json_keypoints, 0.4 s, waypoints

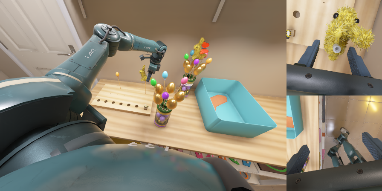R 409 -377 484, -1 0 -100, -70 -72 1, 110. L 572 361 200, -11 24 -96, 90 44 1, 58. Base. Head 37 46. Camera 94 49 600, 56 42 -72, 60 -80 0
{"right": {"points": [410.0, -377.1, 604.4, 454.6, -330.9, 484.0, 363.9, -424.0, 484.9]}, "left": {"points": [584.9, 332.4, 315.8, 606.6, 378.4, 200.3, 536.5, 344.3, 199.9]}, "base": [0.0, 0.0, 0.000], "head": [0.647, 0.801]}

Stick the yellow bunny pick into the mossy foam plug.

{"right": {"points": [410.2, -376.5, 604.9, 454.8, -330.2, 484.4, 364.1, -423.4, 485.3]}, "left": {"points": [582.4, 335.6, 301.8, 604.2, 381.6, 186.3, 534.0, 347.5, 185.8]}, "base": [-0.1, -0.1, 0.000]}
